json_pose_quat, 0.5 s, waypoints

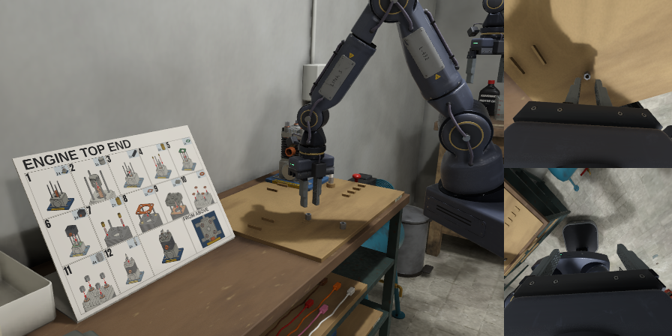R 340 -124 1210, 0 0 -100, 0 -100 0, 110. L 228 509 914, 0 0 -100, 15 -99 0, 26. Base. Camera -724 959 1298, 92 -28 -27, -29 -96 0
{"right": {"position": [0.340, -0.124, 1.210], "rotation": [0.000, 1.000, 0.000, -0.001], "gripper": 0.110}, "left": {"position": [0.228, 0.509, 0.914], "rotation": [0.000, 0.997, 0.074, -0.001], "gripper": 0.026}, "base": [0.000, 0.000, 0.000]}

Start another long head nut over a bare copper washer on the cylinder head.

{"right": {"position": [0.341, -0.124, 1.210]}, "left": {"position": [0.230, 0.511, 0.878], "rotation": [0.000, 0.998, 0.063, -0.001]}}
